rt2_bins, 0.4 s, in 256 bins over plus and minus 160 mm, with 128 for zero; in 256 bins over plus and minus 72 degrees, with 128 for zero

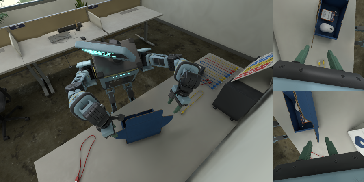R 644 -159 249, -4 23 -97, 100 -3 -5, 42. L 625 191 260, -5 -24 -97, -100 2 5, 58. Base. Camera 992 -138 912, -64 20 -74, 34 94 -4

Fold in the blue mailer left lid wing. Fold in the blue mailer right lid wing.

0 128 128 128 128 128 128 159 145 121 121 128 128 128 131 128 128 128
